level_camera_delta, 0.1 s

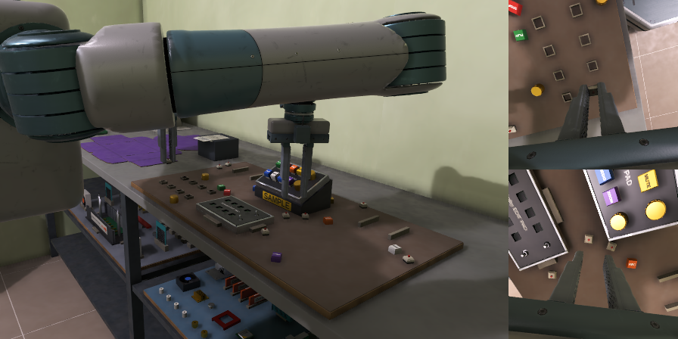R 100 309 896, -1 100 0, 99 1 14, 32. L -235 299 1135, 0 100 1, -86 1 -50, 15. Base. Camera 397, 1 28 96, 100 -3 0

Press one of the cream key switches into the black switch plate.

R526512507501512499500 L546490439500495500493 B500500500
